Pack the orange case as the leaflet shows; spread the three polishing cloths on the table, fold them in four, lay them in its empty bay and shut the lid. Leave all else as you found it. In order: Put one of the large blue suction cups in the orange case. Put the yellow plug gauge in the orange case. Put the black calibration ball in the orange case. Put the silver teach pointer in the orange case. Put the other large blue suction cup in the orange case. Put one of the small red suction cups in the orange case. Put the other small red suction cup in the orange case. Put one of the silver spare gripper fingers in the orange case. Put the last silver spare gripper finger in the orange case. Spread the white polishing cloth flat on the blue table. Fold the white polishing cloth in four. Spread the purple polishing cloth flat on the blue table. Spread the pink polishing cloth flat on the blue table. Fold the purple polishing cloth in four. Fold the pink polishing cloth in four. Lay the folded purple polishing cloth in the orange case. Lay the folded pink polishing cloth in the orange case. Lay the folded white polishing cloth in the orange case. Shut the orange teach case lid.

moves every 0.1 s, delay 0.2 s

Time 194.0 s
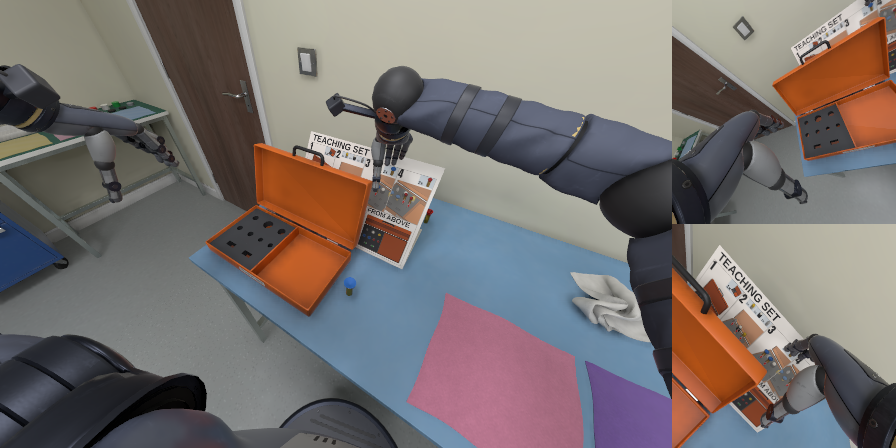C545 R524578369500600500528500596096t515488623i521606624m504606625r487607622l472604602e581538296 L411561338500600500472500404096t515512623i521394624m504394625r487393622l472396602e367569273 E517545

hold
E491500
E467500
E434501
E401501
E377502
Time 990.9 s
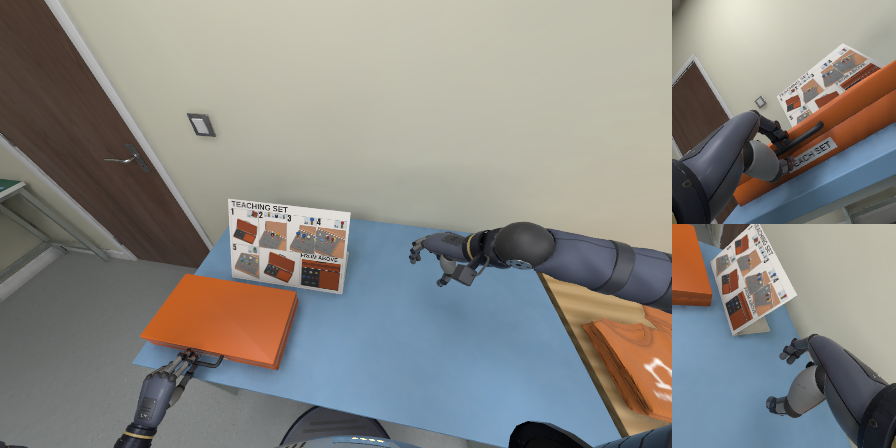C546 R554621327501600500447500585063t515508624i524586625m506586625r490540566l478539559e633560263 L401678289513559579490581442015t515468624i523437625m506437625r490460559l479460554e369596243 E497546

Rt500495500i500505500m500505500 L500498497t500503500m500499500
L500497496r500500502
Rt500495500i500505500m500505500 L499495493t501502500i500499500m500498500r500500502l500500501
L498493490r500500502l500500501
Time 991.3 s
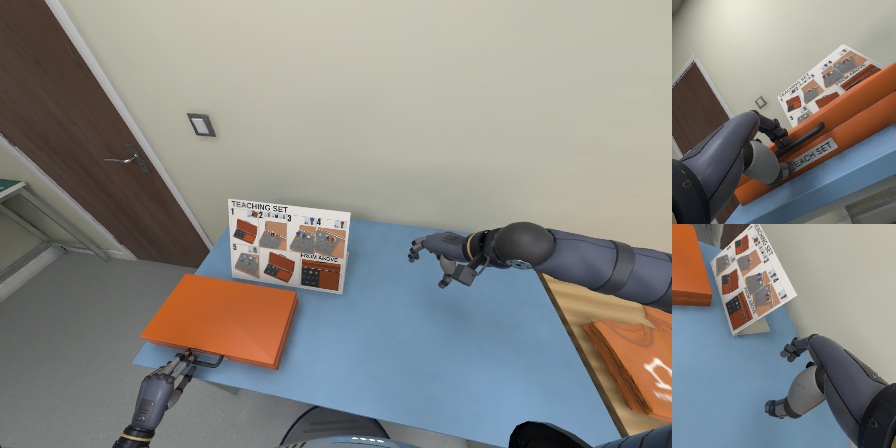C546 R554621327501600500447500585074t515503624i524591625m507591625r490540566l478539559e633560263 L401678288513559579490581442024t514472624i523433625m506434625r490460563l479461558e369595243 E497546

Rt500495500i500505500m500505500 L497490488t500504500i500496500m500496500r500500502l500500501
L497489485
Rt500495500i500505500m500505500 L497488483t500505500i500495500m500495500
Ri500503500 L498487482
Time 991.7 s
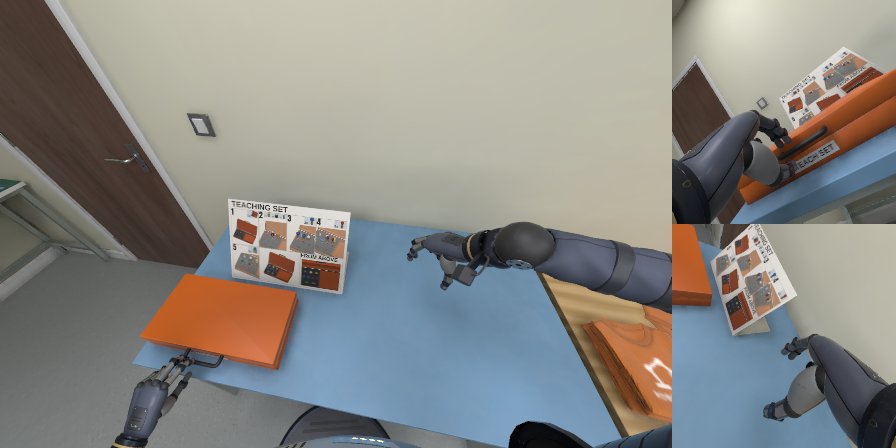C546 R554621327501600500447500585084t515497624i524597625m507596625r490540566l478539559e633560263 L400675284513559579490581442028t515475624i523432625m506431625r490460565l479461559e368592241 E497546

Rt500496500i500504500m500505500 L496485486499500500500t500506500i500495500m500495500e493485488
L494483492496500500500
Rt500496499i500504499m500505500 L492482497495500501500t500506500i500494500m500495500
L492482499494500501500m500496500
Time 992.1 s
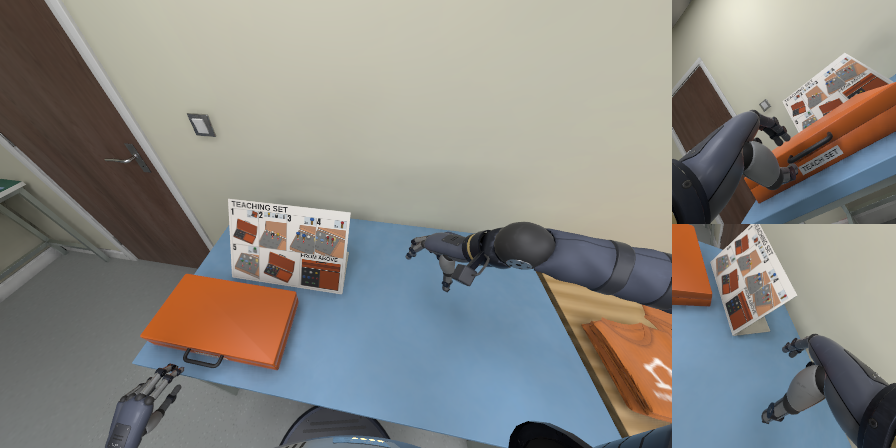C546 R554621327501600500447500585095t515492624i524602625m507602625r490540566l478539559e633560263 L399669277513560579490580441039t515480624i523427625m506426625r490460566l479461559e365587237 E497546

L492482500494500501500t500505500i500494500m500494500
L491481499494500501500m500496500
L492481499494500501500t500506500i500495500m500495500
L492482499494500501500
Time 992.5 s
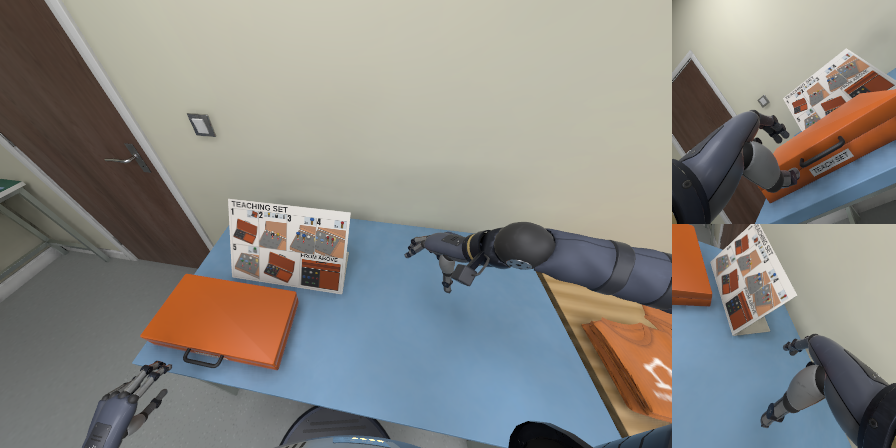C546 R554621327501600500447500585096t515488623i524606624m507606625r490540566l478539559e633560263 L396662276512567574489574434050t515486624i523420625m506420625r490460566l479461559e361575233 E497546

L492483499494500501500t500506500i500495500m500495500
L493485499495500500500m500496500
L495488500496500500500t500505500i500494500m500494500
L496491500497501500500
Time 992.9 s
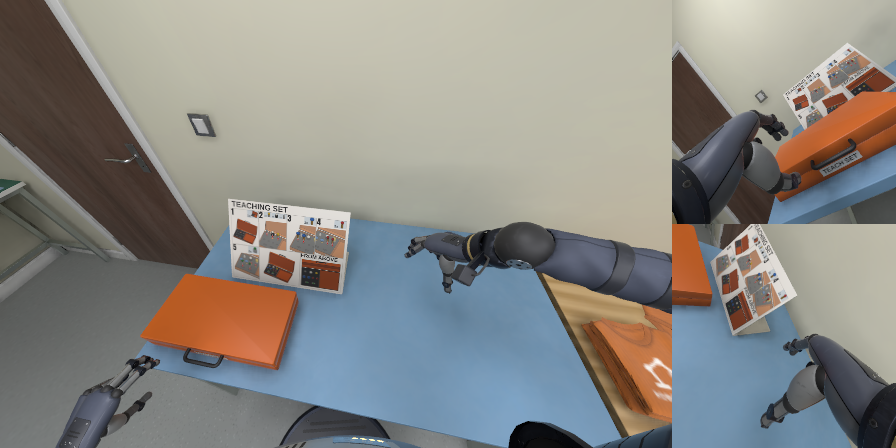C546 R554621327501600500447500585096t515488623i524606624m507607625r490540566l478539559e633560263 L392654275510573567488568428062t515492624i523415625m506415625r490460566l479461559e359562228 E497546

L497494500t500506500i500494500m500494500
L499498500499500500500t501513500i500488500m500487500
L500500500t501515499i500486499m500485500
Li500490499
